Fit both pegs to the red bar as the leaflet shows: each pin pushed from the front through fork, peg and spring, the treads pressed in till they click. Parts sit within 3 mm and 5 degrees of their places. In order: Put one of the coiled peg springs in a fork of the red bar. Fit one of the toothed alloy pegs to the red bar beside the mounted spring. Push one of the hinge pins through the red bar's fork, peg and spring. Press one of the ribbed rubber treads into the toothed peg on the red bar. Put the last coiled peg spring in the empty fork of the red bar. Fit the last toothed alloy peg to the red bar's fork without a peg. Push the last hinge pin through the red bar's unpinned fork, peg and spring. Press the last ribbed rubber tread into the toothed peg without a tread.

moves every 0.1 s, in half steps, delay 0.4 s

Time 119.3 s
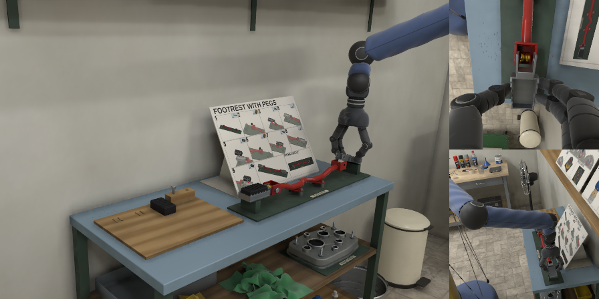C516 R614614638499600500432499573044t500466676i515532678m485532678e704476604

R498484493520500478500
R498488496514500485500
R498490496507500493500
hold
hold
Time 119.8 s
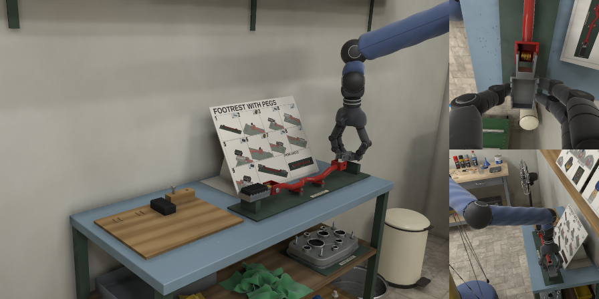C516 R614612638513598515431498572044t500466676i515532678m485532678e696479606

hold
hold
R498498496
R500500494
R501500496
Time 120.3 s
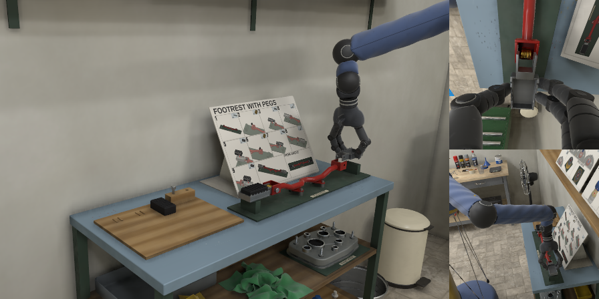C516 R614611638518597519431498572044t500466676i515532678m485532678e694480606

R500500497
R500500497
R501500496
R501502496
R500502497
